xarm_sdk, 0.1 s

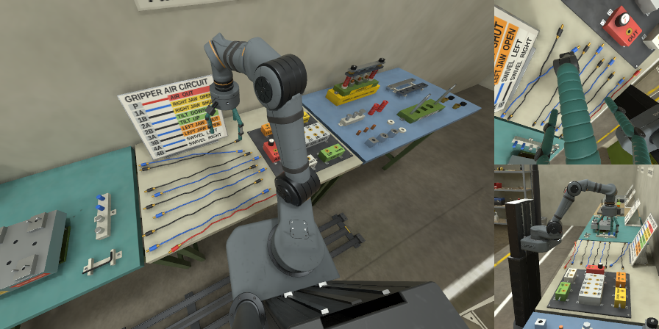R 544 112 215, 0 0 -100, 0 -100 0, 128. Base. Head -13 55. Camera 10 153 714, 56 -13 -82, -22 -98 0
arm.set_servo_cartesian([543.7, 112.1, 214.7, -179.9, 0.0, 0.0])
arm.set_gripper_position(850)
base.move(0.0, 0.0, 0.0)
head.move(-12.6, 55.0)

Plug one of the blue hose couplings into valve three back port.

arm.set_servo_cartesian([544.3, 112.0, 212.9, -180.6, 0.4, 0.7])
base.move(0.0, 0.2, 0.0)
